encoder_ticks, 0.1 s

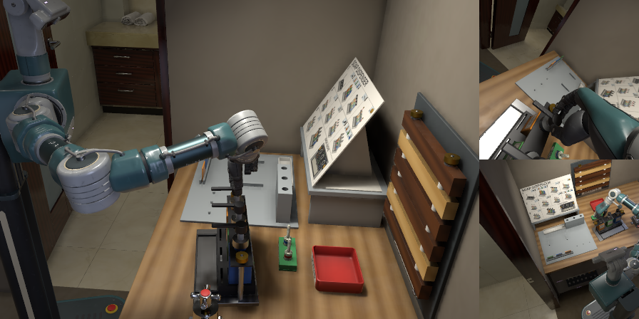R joints 96 64 -85 77 124 -85 -70, 540 -310 185, 4 -1 -100, 11 99 0, 17, tips 16 30 124, 24 62 125, 6 61 124, -10 42 56, -22 42 51. Torso joints 657. Base. Camera 357 -1204 750, 18 86 -47, 98 -19 2
3138,2779,1075,2927,3459,1079,1250,17,16,30,124,24,62,125,6,61,124,-10,42,56,-22,42,51,657,0,0,2048

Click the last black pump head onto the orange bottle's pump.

3138,2777,1076,2923,3457,1072,1253,1,18,54,116,22,49,121,5,50,119,-10,42,57,-21,41,52,656,0,0,2048
